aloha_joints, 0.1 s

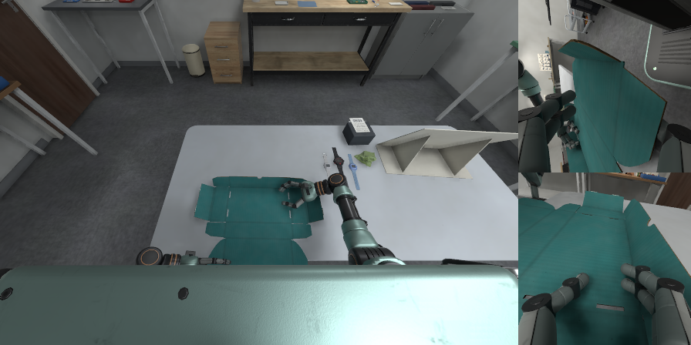R joints 10 10 66 71 -87 -24, 452 -112 20, 1 87 -49, 98 8 16, 43, tips 0 -30 145, 12 30 147, -12 30 147. L joints -41 24 108 84 -73 -109, 169 138 28, -2 -87 -50, 1 50 -87, 80, tips 0 49 146, 12 -47 147, -12 -48 147. Torso joints 743. Base. Head 0 57. Camera 118 1 741, 54 0 -84, 0 -100 0
[-0.716, 0.417, 1.878, 1.466, -1.268, -1.897, 0.63, 0.000, 0.049, 0.146, 0.012, -0.047, 0.147, -0.012, -0.048, 0.147, 0.170, 0.168, 1.160, 1.233, -1.511, -0.421, 0.34, 0.000, -0.030, 0.145, 0.012, 0.030, 0.147, -0.012, 0.030, 0.147, 0.743, 0.000, 0.000, 0.000, -0.001, 1.001]

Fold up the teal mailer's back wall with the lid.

[-0.709, 0.253, 1.928, 1.296, -1.334, -1.847, 0.63, 0.000, 0.048, 0.146, 0.012, -0.048, 0.147, -0.012, -0.048, 0.146, 0.164, 0.165, 1.152, 1.220, -1.491, -0.443, 0.37, 0.000, -0.034, 0.146, 0.012, 0.030, 0.147, -0.012, 0.030, 0.147, 0.742, 0.000, 0.000, 0.000, -0.002, 1.001]
